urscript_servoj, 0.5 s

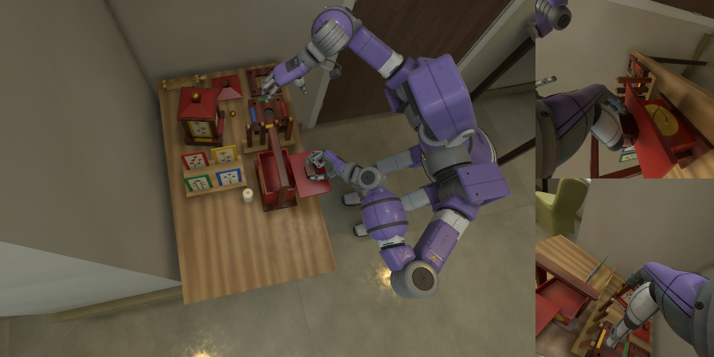R joints 145 47 -66 98 -100 103 -132, 537 -195 1145, 0 0 -100, 100 0 0, 96, tips 15 -12 123, 21 106 124, 4 106 125, -13 107 122. L joints 130 45 -89 137 46 -52 1, 478 -7 964, 75 -4 -66, 3 100 -3, 32, tips 15 -22 124, 23 -69 125, 7 -69 125, -10 -43 56. Torso joints 307. Base. Camera 733 355 1997, -10 -33 -94, -98 21 3
servoj([2.5283, 0.8131, -1.1593, 1.7128, -1.7401, 1.7953, -2.3022]) # right
rq_move(0) # right
set_thumb([0.015, -0.012, 0.123]) # right
set_index([0.021, 0.106, 0.124]) # right
set_middle([0.004, 0.106, 0.125]) # right
set_ring([-0.013, 0.107, 0.122]) # right
servoj([2.2631, 0.7925, -1.5588, 2.3963, 0.8080, -0.9110, 0.0261]) # left
rq_move(169) # left
set_thumb([0.015, -0.022, 0.124]) # left
set_index([0.023, -0.069, 0.125]) # left
set_middle([0.007, -0.069, 0.125]) # left
set_ring([-0.010, -0.043, 0.056]) # left
set_torso([0.307])
set_base([0.000, 0.000, 0.0000])

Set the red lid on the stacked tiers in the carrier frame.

servoj([2.5293, 0.8133, -1.1584, 1.7127, -1.7391, 1.7958, -2.3020]) # right
servoj([2.1817, 0.6442, -1.5803, 2.3226, 0.5936, -0.9354, 0.1019]) # left
rq_move(207) # left
set_thumb([0.017, -0.053, 0.114]) # left
set_index([0.021, -0.053, 0.120]) # left
set_middle([0.006, -0.052, 0.118]) # left
